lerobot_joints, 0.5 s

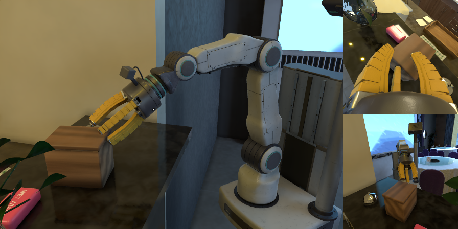R joints 1 3 96 24 150, 584 -7 130, 85 -1 -53, 25 -87 43, 48. Torso joints 391. Camera 756 613 427, -46 -80 -38, -87 50 0
{"j1.pos": 0.9, "j2.pos": 2.9, "j3.pos": 95.5, "j4.pos": 23.5, "j5.pos": 149.6, "grip.pos": 47, "t1.pos": 391.5}

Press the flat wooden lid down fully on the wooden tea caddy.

{"j1.pos": 1.2, "j2.pos": 3.7, "j3.pos": 88.2, "j4.pos": 30.1, "j5.pos": 149.7, "grip.pos": 46, "t1.pos": 391.5}
